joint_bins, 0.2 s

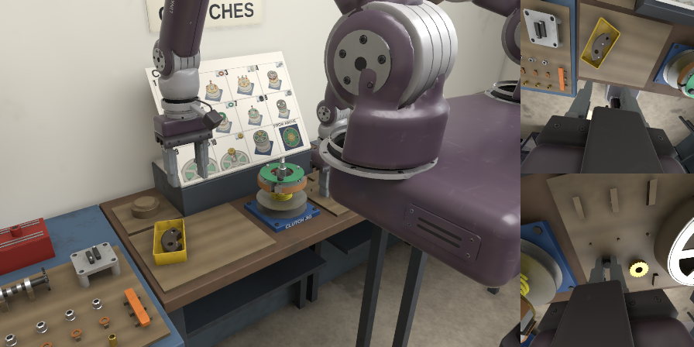R joints -7 59 36 70 -1 15 7, 454 -142 22, 0 0 -100, 1 -100 0, 14. L joints 11 29 33 92 -1 27 -9, 439 262 195, -1 1 -100, 0 -100 -1, 52. Torso joints 799. Base. Camera -197 532 532, 74 -51 -44, -57 -82 -1

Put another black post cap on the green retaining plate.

128 126 128 129 128 129 128 0 128 128 128 128 128 128 128 142 128 128 128 128
